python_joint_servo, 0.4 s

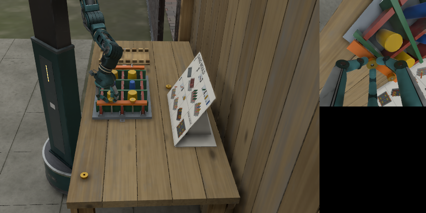R joints 112 35 53 -28 -91 -84, -116 -441 108, 19 -10 -98, 87 -45 21, 24, tips 0 -21 151, 17 10 151, -18 10 151. Torso joints 818. Base. Camera -1028 -1502 1054, 63 52 -58, 66 -75 5
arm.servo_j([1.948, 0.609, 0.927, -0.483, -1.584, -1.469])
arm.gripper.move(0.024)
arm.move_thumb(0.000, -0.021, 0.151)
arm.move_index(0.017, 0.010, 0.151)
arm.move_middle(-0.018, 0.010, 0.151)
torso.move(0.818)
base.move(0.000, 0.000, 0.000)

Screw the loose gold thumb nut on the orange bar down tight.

arm.servo_j([1.967, 0.684, 0.783, -0.266, -1.874, -0.602])
arm.gripper.move(0.009)
arm.move_thumb(0.000, -0.013, 0.148)
arm.move_index(0.007, 0.004, 0.147)
arm.move_middle(-0.007, 0.004, 0.146)
